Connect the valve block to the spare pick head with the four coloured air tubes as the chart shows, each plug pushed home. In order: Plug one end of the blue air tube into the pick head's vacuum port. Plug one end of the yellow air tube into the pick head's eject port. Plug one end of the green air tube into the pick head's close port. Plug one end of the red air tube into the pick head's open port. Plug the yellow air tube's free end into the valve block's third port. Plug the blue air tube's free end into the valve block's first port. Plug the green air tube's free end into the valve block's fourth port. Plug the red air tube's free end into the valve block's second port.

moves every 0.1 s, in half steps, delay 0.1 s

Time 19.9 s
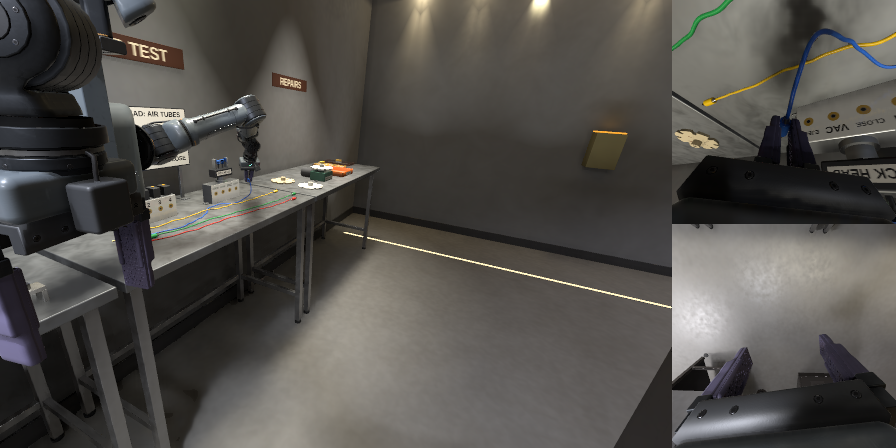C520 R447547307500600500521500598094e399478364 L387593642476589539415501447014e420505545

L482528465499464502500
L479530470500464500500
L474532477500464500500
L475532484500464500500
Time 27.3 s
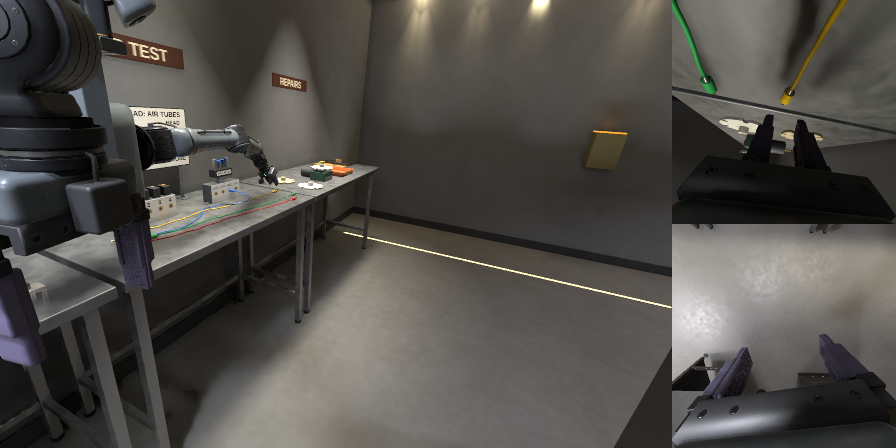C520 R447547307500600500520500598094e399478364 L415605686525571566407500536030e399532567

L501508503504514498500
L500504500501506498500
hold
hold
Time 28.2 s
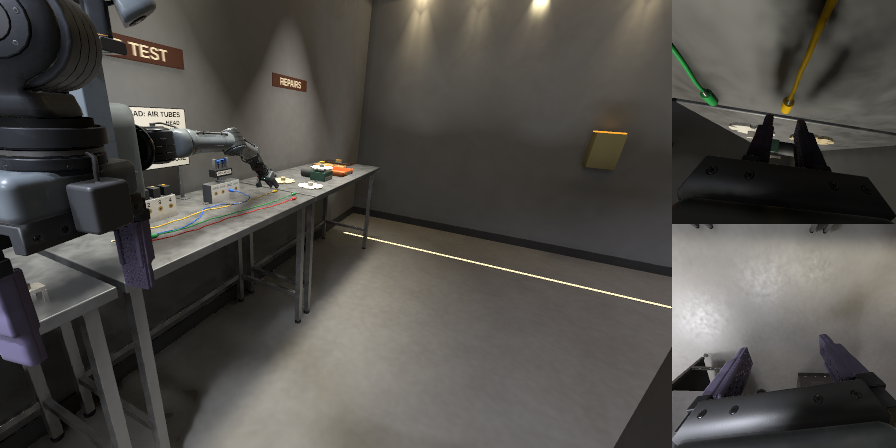C520 R447547307500600500521500598094e399478364 L415610686532570564410500544030e391538571

L497526501
L500516500
hold
hold
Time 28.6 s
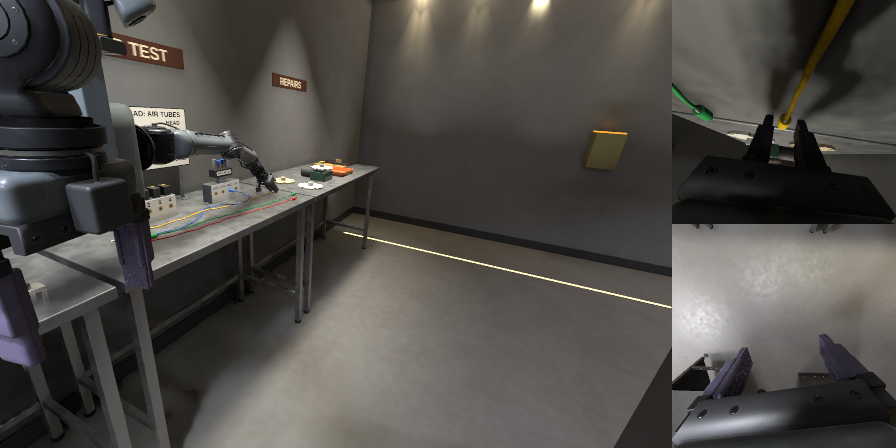C520 R447547307500600500520500598094e399478364 L415615686532569564411500545030e389540571

L503500499500502500500
L503500499500502500470
hold
hold
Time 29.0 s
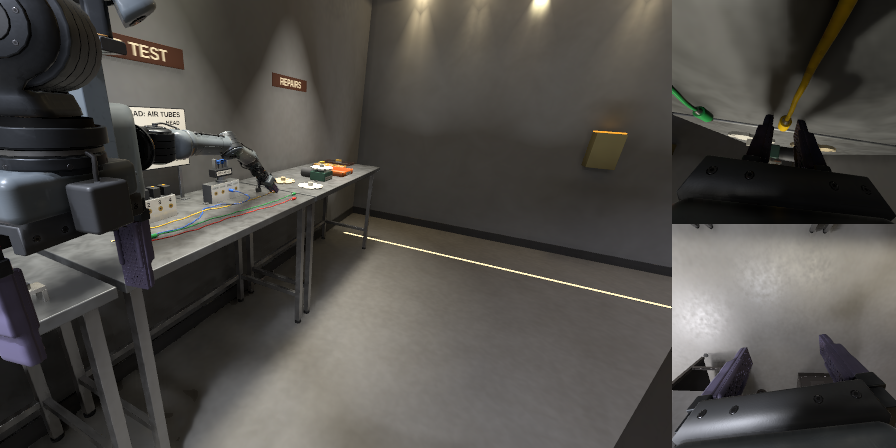C520 R447547307500600500521500598094e399478364 L415615686533570564411500546030e389540571

hold
hold
hold
hold
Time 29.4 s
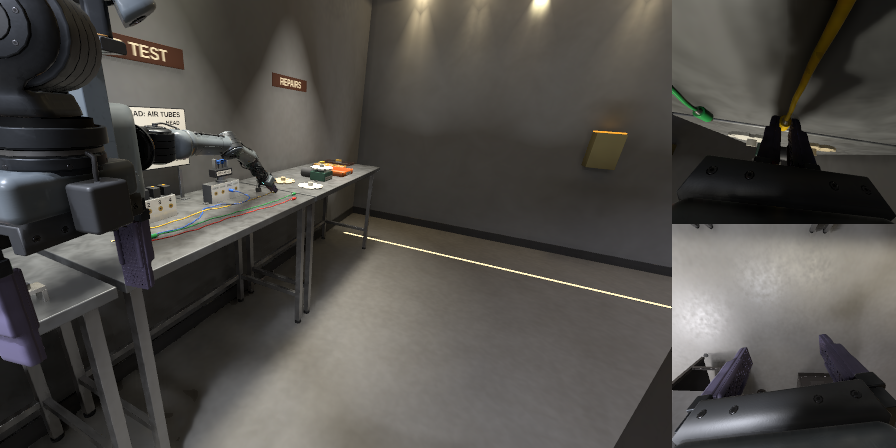C520 R447547307500600500521500598094e399478364 L415615686533570564411500546014e389540571

hold
L500494500500498500500
L500486500500496500500
L499472497500488500500
L498458496500476500500
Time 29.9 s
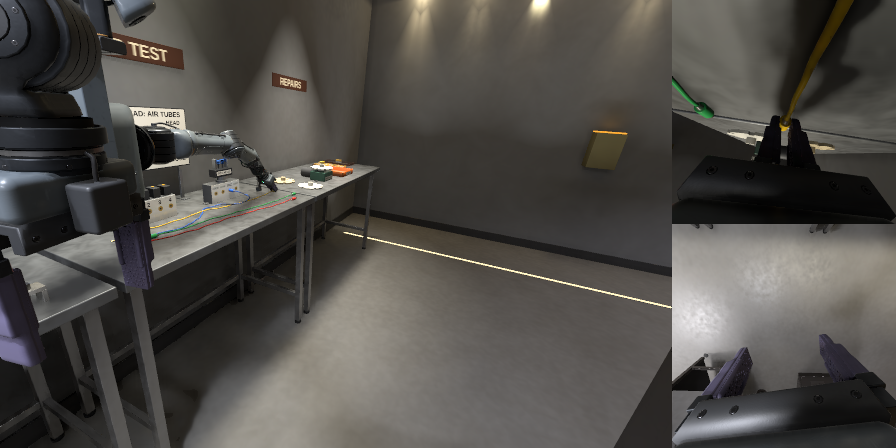C520 R447547307500600500520500598094e399478364 L415612686530570565409500542014e393537570

Re500500500 L498446492500468500500e564452469
L494440487500464500500
L488440481500464500500
L483446475501464503500
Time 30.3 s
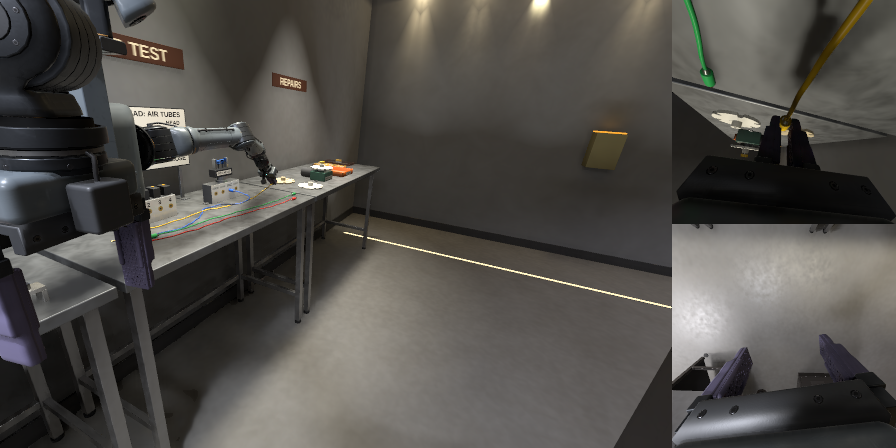C520 R447547307500600500521500598094e399478364 L414599683513570571402501517014e407527562

L478452467501462503500
L478458460500462500500
L475466454500464500500
L470476450499464502500e535468459
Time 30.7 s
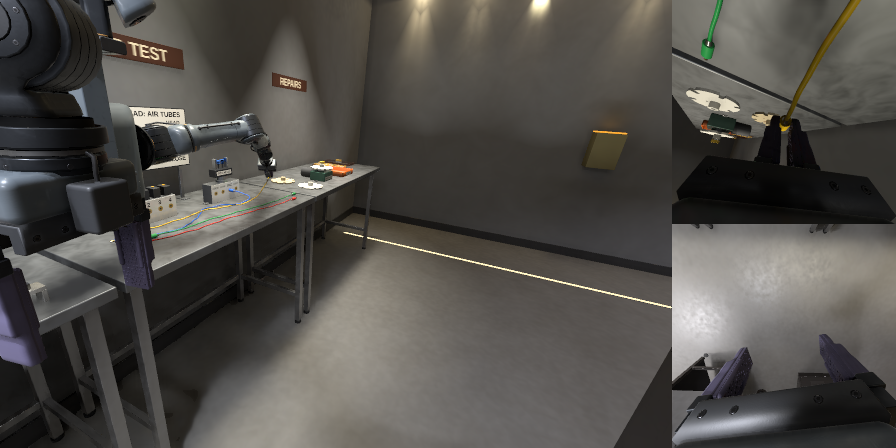C520 R447547307500600500520500598094e399478364 L409590676495569572400501493014e416521555

L469486448499462502500e531474463
L467496447499462502500e528480463
L466504445500462500500e526488467
L465510447500462500500
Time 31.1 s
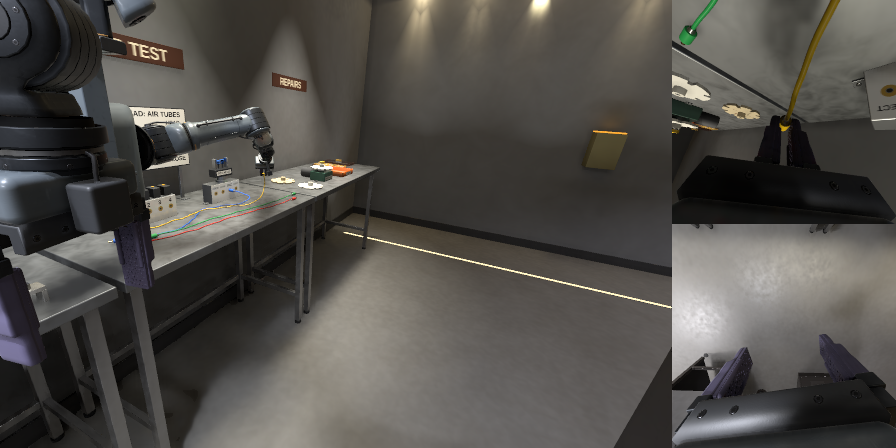C520 R447547307500600500520500598094e399478364 L401587663473569567408501462014e424514544

L465516450499464502500
L465522450499464502500
L465528454500464500500
L466532457500464500500
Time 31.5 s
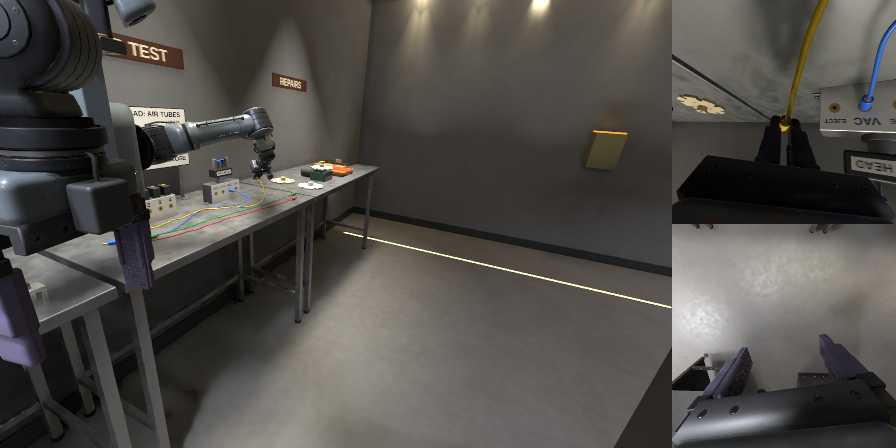C520 R447547307500600500521500598094e399478364 L394591653457569558419500441014e427514540

L464536463497464501500
L464538468497464501500
L465538476500464500500
L466536486500464500500
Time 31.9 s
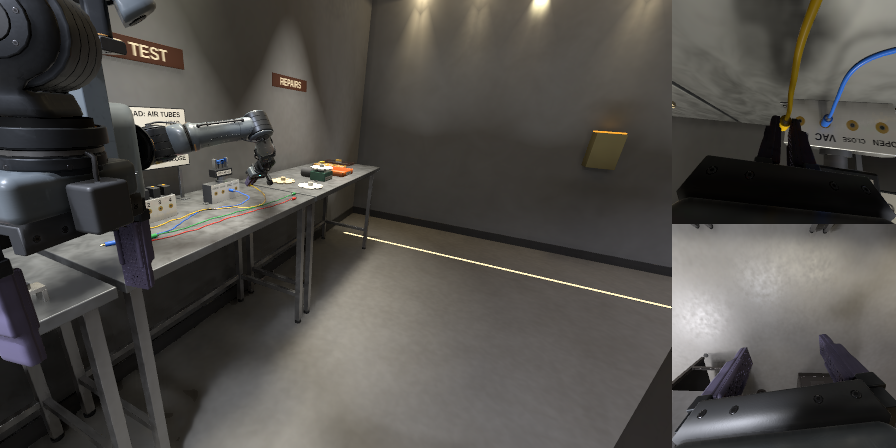C520 R447547307500600500520500598094e399478364 L385600645441569542442500419014e426518543

L470528495500468500500
L473518502500474500500
L482510503500486500500
L489504503500496500500
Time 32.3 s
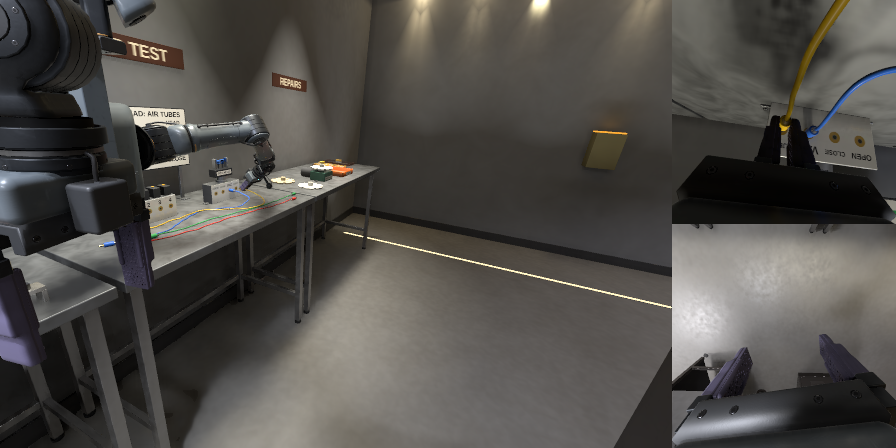C520 R447547307500600500520500598094e399478364 L380604645434569530458500409014e422522549

hold
hold
hold
hold
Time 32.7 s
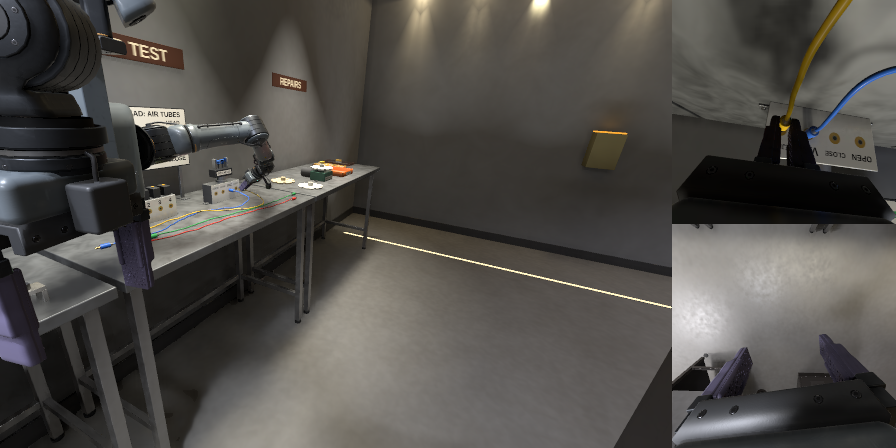C520 R447547307500600500521500598094e399478364 L379605645434569529459500409014e421522550

L493500503
L487500506
L487500506
L490500505e490492508
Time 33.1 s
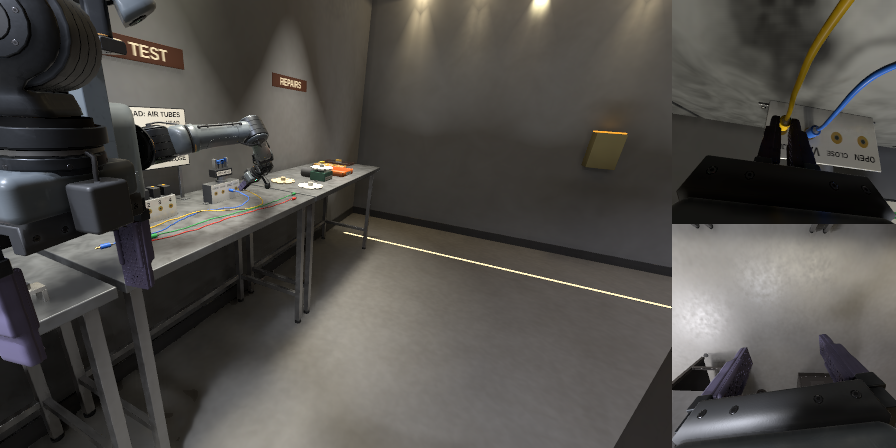C520 R447547307500600500520500598094e399478364 L377605646434569529459500409014e420522551

L491500504e490492508
L492500502e495498504
L491498504500498500500e496500502
L488498504e495500504
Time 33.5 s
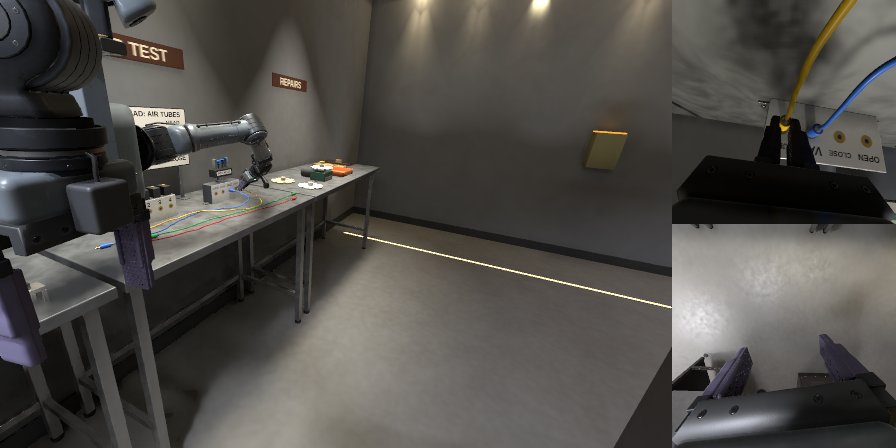C520 R447547306500600500521500598094e399478364 L375605647434570529459500409014e418521552

Le499502502
hold
L494500501
hold
L492500502
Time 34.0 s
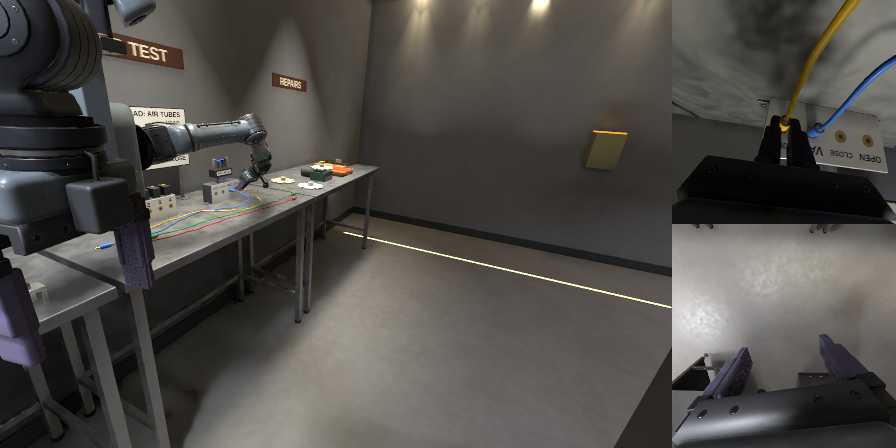C520 R447547306500600500521500598094e399478364 L375605647435570529459500409014e418521553

L486498503
L480498506502498501500
L477498507
L474498507502498504500
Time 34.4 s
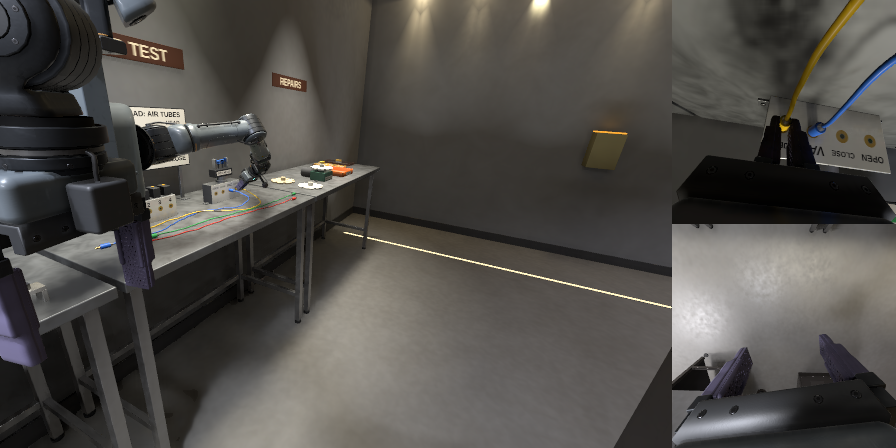C520 R447546306500600500521500598094e399478364 L374604647435570529460500408014e417521553

L472498506
L475496506
L478496505
hold
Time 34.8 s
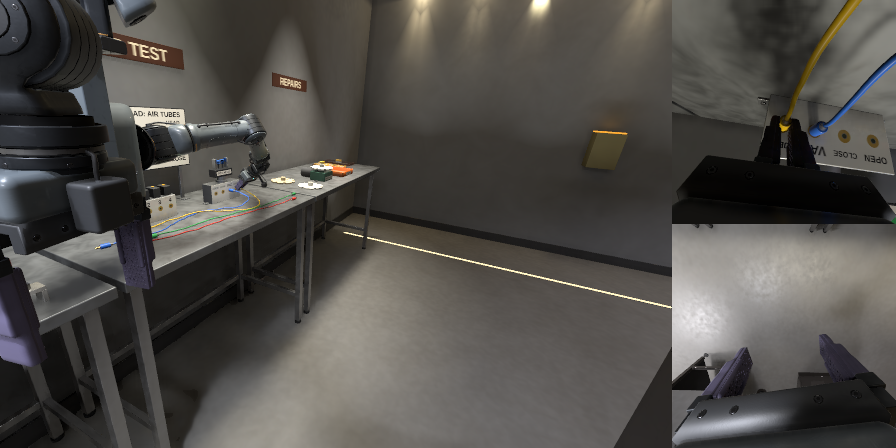C520 R447546306500600500521500598094e399478364 L373604648435570529459501409014e417521554

L487498501501498503500
L497500501501500503500
L500500500
L500500500
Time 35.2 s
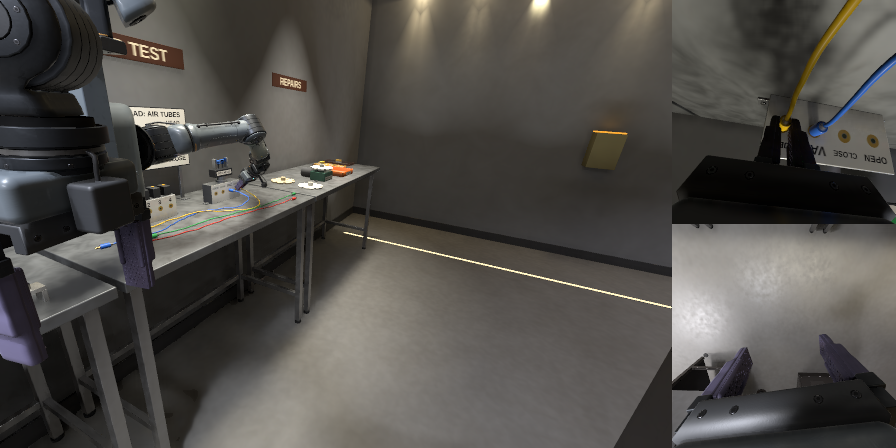C520 R447547307500600500520500598094e399478364 L373604648435570529459500409014e417521553

hold
hold
L500500500500500500516
hold
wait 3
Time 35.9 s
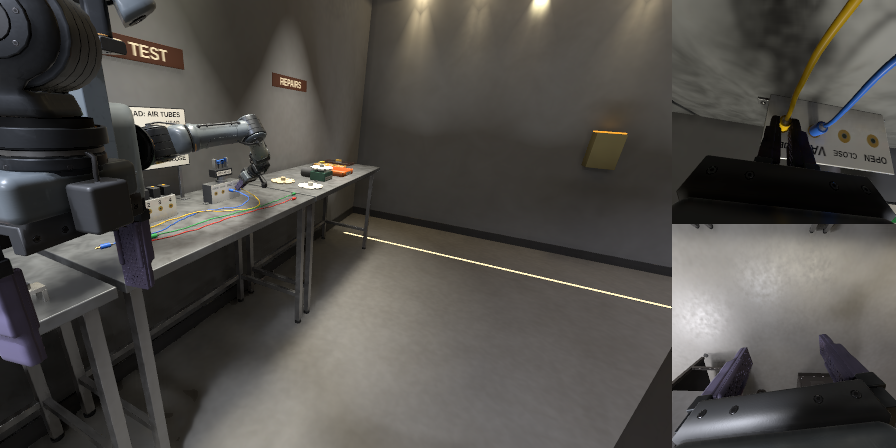C520 R447547307500600500520500598094e399478364 L373605648435570529459500409027e418522553

hold
L500496500
L503490499
L512480500500506500500
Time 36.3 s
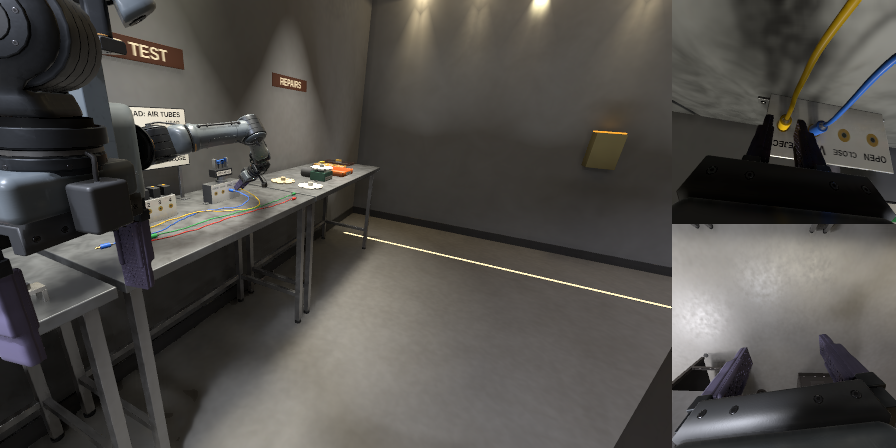C520 R447547307500600500520500598094e399478364 L373603648435570529459500409030e418521553

L525470502500512500500
L538464507500520500500
L548464514500530500500
L553470517500534500500
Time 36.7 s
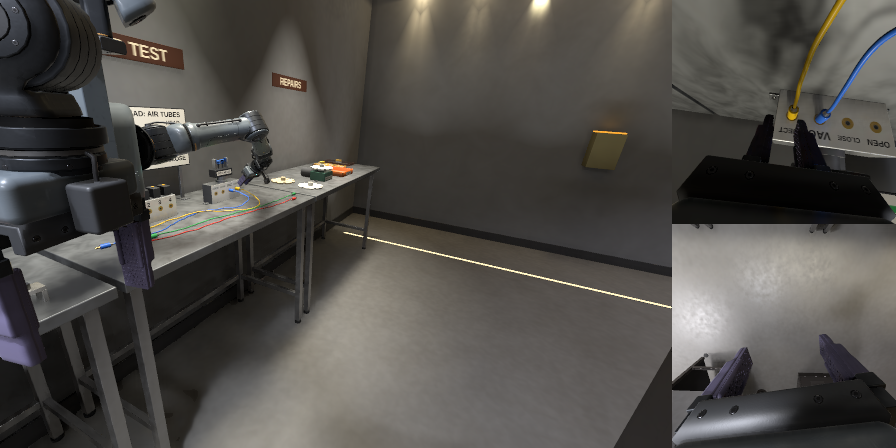C520 R447547307500600500521500598094e399478364 L380597649439570537448500414030e421518549

L558476520500536500500
L559482523500536500500e513488480
L560486526500534500500
L560490528500534500500
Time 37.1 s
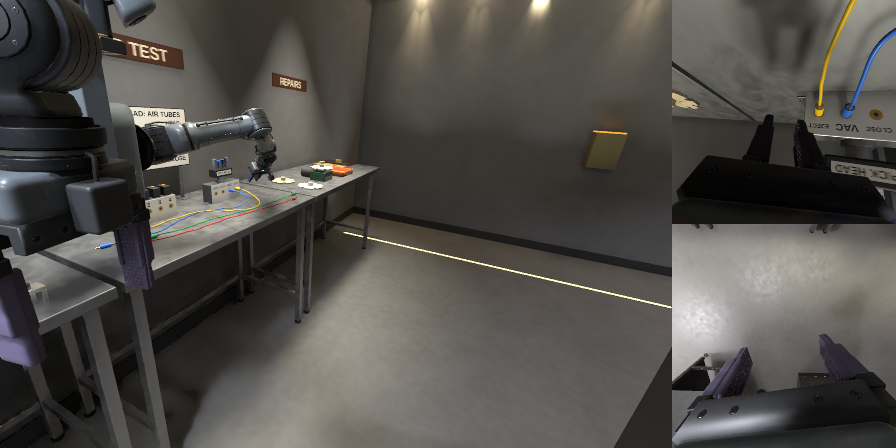C520 R447547307500600500520500598094e399478364 L393592653451570552427500432030e425516543

L560492528500536500500
L560496528500536500500
L561500527500536500500
L560502528500536500500
